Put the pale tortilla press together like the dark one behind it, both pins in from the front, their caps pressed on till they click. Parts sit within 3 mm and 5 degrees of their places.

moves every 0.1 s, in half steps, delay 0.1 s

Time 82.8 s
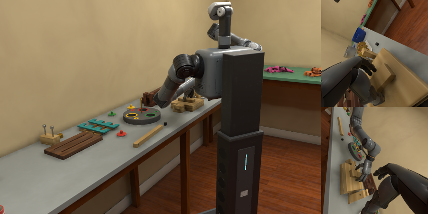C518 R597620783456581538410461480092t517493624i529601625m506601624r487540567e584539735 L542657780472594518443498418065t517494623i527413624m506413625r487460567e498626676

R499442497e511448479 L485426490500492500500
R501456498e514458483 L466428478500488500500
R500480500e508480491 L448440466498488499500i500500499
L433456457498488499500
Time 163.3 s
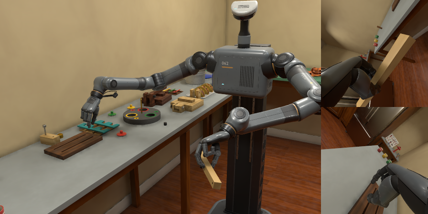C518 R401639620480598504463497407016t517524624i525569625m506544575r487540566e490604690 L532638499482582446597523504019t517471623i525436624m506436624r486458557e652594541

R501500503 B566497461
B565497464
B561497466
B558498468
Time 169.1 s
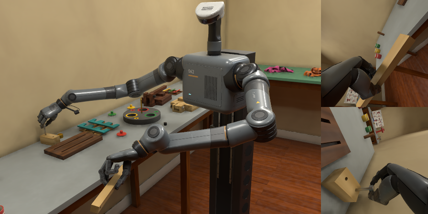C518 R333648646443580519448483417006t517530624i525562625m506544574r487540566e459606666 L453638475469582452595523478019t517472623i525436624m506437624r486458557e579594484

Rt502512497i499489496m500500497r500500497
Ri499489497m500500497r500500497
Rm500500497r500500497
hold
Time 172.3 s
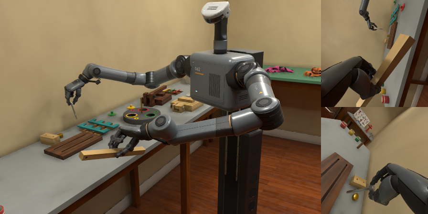C518 R373623669472596505426482435005t516531623i525561625m506544564r487542556e483602697 L452626517431568476557533425019t517472623i525436624m506437624r486458557e584585488

B451504427
L503498499 B448504423
Rt504511497i499488496m500501500r500501500 B446505420
B446505422
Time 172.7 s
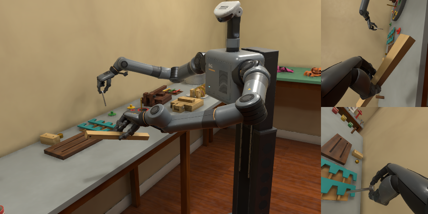C518 R409622725474596511413482453005t516531623i525561625m506544564r487542556e522602726 L451626558427568493539533414019t517472623i525436624m506437624r486458557e574585499

L503498499 B446504423
B450504429
B452504432
B456503437
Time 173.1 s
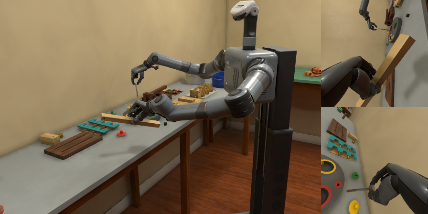C518 R459622772477596517405482475006t517531623i525561625m506545564r486543556e570602747 L462626600427568510518532407019t517472623i525436624m506437624r486458557e568585514

L499500497 B462503448
R498500496 B468502457
B475502465
L496502495 B482501476
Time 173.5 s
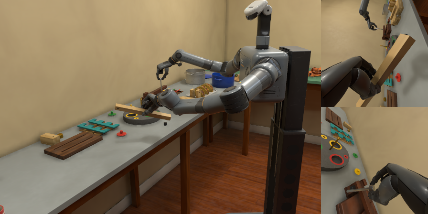C518 R500622796480596520402481490006t517531623i525561625m506545564r486543556e608602755 L475626626430568521503532405019t517472623i525436624m506437624r486458557e565585526

R493500496 L496502495 B490501487
R492500495501500498500 L494502494 B498501494
B503501492
R496500500 B506501482
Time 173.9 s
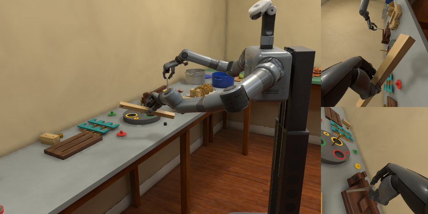C518 R508622800481596521402482493006t517531623i525561625m506545564r486543556e618602756 L478626630430568523500533405019t517472623i525436624m506437624r486458557e566585529

R501502503 L501500503 B508501470
R506500506 L504498505 B512501460
Rt501511497 B515500453
L500500504 B517500445
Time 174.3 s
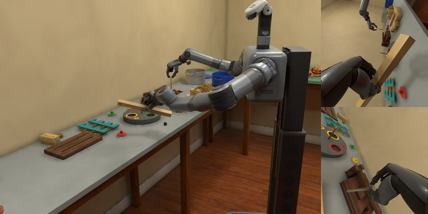C518 R518622810483596523402482501006t518531623i525561625m506545564r486543556e622602757 L474626644433568529493533406019t517472623i525436624m506437624r486458557e556585534

B519500438
R502500501 B522499431
B524499424
B525498418
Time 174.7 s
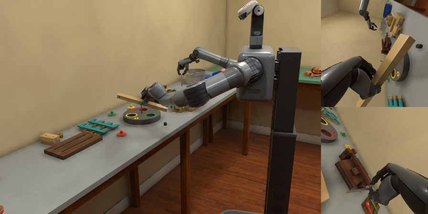C518 R541622830487596525403482518006t516531623i525561625m506545564r486543556e634602760 L470626673439568540477533408019t517472623i525436624m506437624r486458557e533585551

L502498504 B527498415
B528498411
B529497410
R503498499 B529497409
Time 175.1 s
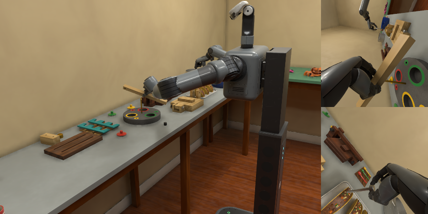C518 R578622850493596527410482540006t516531623i525561625m506545564r486543556e652602760 L472626715450568553456533416019t517472623i525436624m506437624r486458557e505585579

B529497410
R503500499 Lt503470489m500517491 B528497414
B527497417
B526497422
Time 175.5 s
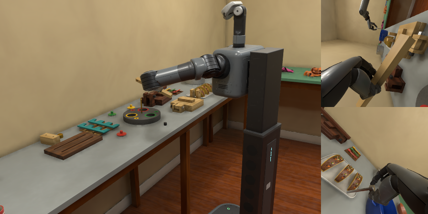C518 R623622861500596528423482561006t516531623i525561625m506545564r486543556e672602755 L486626756465568564436533430019t517472623i525436624m506437624r486458557e484585617

B525497427
R498498499 B523498434
B521498441
L499498497 B518498449
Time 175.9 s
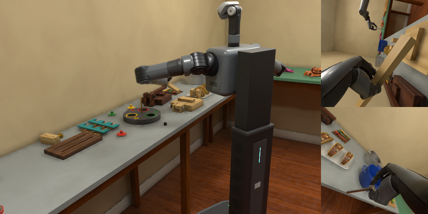C518 R661622861506596528437482576006t516531623i525561625m506545564r486543556e687602747 L506626788479568570423533445019t517472624i525437624m506437623r486458557e474585654

B515498457
R499496497 L498498496 B512498466
B509499476
R497498498t504511497 L498498496 B506499484
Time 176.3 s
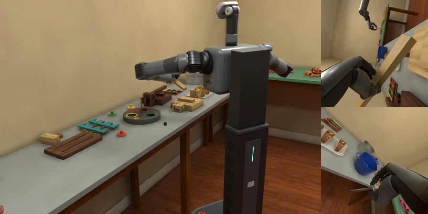C518 R683622858510596527448482583006t516531623i525561625m506545564r486543556e696602740 L520626804488568572417533455019t517472624i525437624m506437623r486458557e472585677

R494498498 L496498495 B503499492
hold
hold
R501498498
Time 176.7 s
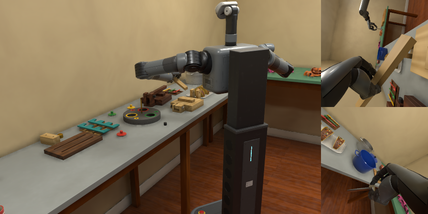C518 R686622857510596526449482584006t518531623i525561625m506545564r486543556e697602739 L522626807489568572416533457019t517472624i525437624m506437623r486458557e471584683

hold
hold
hold
hold
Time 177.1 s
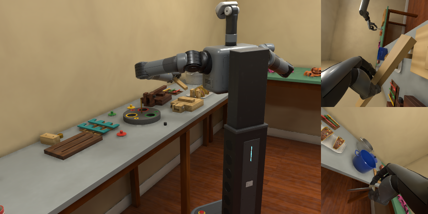C518 R686622857510596526449482584006t518531623i525561625m506545564r486543556e697602739 L522626807489568572416533457019t517472624i525437624m506437623r486458557e471584682

R472498492503492499500 L506504487503512502500 B500500500
R443498485505482496500t501511497 L515510476505524503500
R416500479509474494500 L521516468504534505500
R399498476510468495500 L524518463503542507500
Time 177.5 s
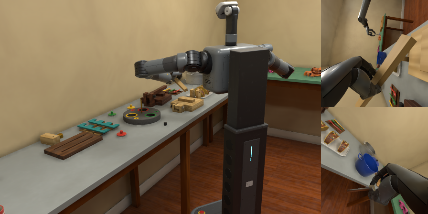C518 R679622855510595530442481579006t517531623i525561625m506545564r486543556e697603738 L525627804497566575411532468019t517472624i525437624m506437623r486458557e471583682

R393500474509466494500 L522518462501546510500
R392500476509466494500 L523518465497548512500
R394498477510466495500 L521516468493546515500
R393500474510466495500 L521514471489546517500
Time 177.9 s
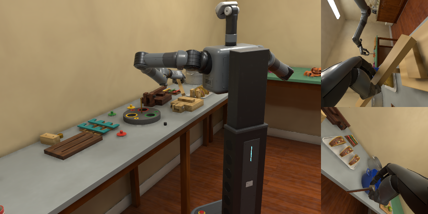C518 R655623850506592538423479560006t516531623i525561625m506545564r486543556e696606737 L530631796517567573403525500019t517472624i525437624m506437623r486458557e471571686

R393500474509466494500 L521514471485544519500
R393500474509466494500 L520512472484542521500
R392500476510466495500 L521512475483540522500
R392500476510466495500 L521512478482540524500
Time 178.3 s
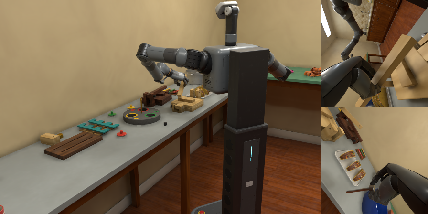C518 R632623845499589546409480537006t516531623i525561625m506545564r486543556e693608739 L535635789528576559405513529019t517472624i525437624m506437623r486458557e475561695

R395500475510466495500 L520510480481538526500
R393500474510466495500 L519508481483534527500
R395500475509466494500 L515506484485526524500
R393498474509466494500 L510504488489520517500
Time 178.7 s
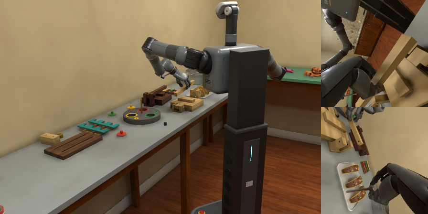C518 R608623840491586551402482512006t516531623i525561625m506545564r486543556e688609745 L539637784526587541415501552019t517472624i525437624m506437623r486458557e484554707

R391498473510466495500 L504502493494510510500
R391500473510466495500
R393500474512466493500
R397500475509466494500
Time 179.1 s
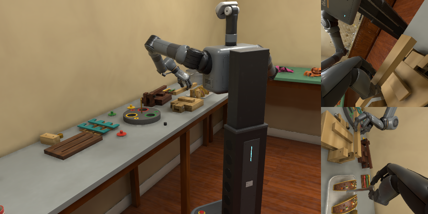C518 R585623835481582553402487486006t516531623i525561625m506545564r486543556e678609753 L540638783523591535418498558019t517472624i525437624m506437623r486458557e488552711

R416500479508472495500
R438500486507480497500
R469500492
hold
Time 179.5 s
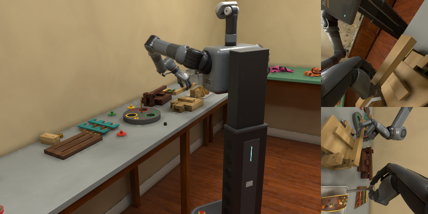C518 R568624831474580554406492467006t516531623i525561625m506545564r486543556e667609760 L540638783523591536418498558019t517472624i525437624m506437623r486458557e488552711

R501498498
hold
R500498500500498500500
Rt504511497
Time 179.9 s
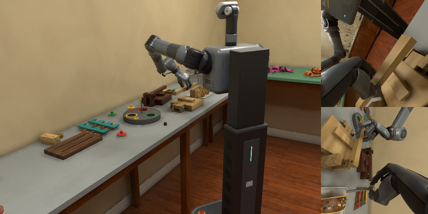C518 R568624831474580554406492467006t516531623i525561625m506545564r486543556e667609760 L540638783523591536418498558019t517472624i525437624m506437623r486458557e488552711

R500498500500500500500 L499502497497500493500
L501510491489500484500
R501500498 L500516488484500478500
L499518490484500478500
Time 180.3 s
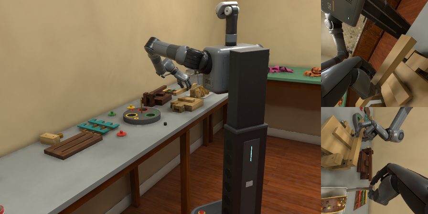C518 R568623831474580553406492466006t518531623i525561625m506545564r486543556e667608761 L540640782530590531419508558019t517472624i525437624m506437623r486458557e487555711

Rt501511497 L500512493487500482500
L500506496
hold
L501498498
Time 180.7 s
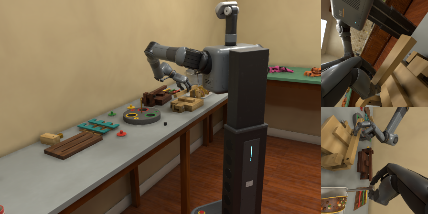C518 R568624831474580553406492466006t517531623i525561625m506545564r486543556e667609761 L540642781539589524420520557019t517472624i525437624m506437623r486458557e487561712

hold
L498504499t504469488i499514495m500516492
L497510501500498500500e504500505
L496514502
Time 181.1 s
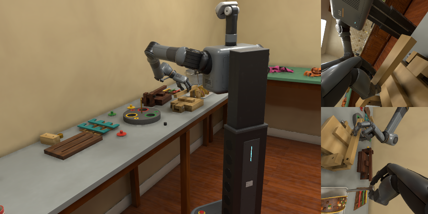C518 R568624831474580553406492467006t517531623i525561625m506545564r486543556e667609761 L540643780539589524420520557019t517472624i525437624m506437623r486458557e487561712

L495512504
L497512501504500505500
L501514498507500512500
L505518496511500516500
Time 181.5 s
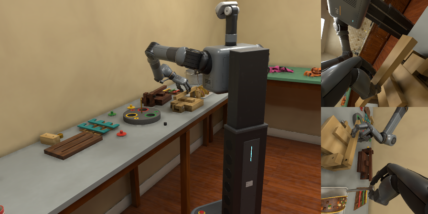C518 R568624831474580553406492467006t517531623i525561625m506545564r486543556e667609761 L540646781537589526419517556019t517472624i525437624m506437623r486458557e488562713

L506522494515500521500
L506522494516500520500
L505520496509500513500
L502514497503500507500
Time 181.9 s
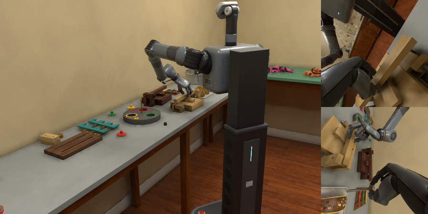C518 R568624831474580553406492466006t517531623i525561625m506545564r486543556e667609760 L541651780524590535418500557019t517472624i525437624m506437623r486458557e487559712

hold
hold
hold
L500498500
L499500502499502497500
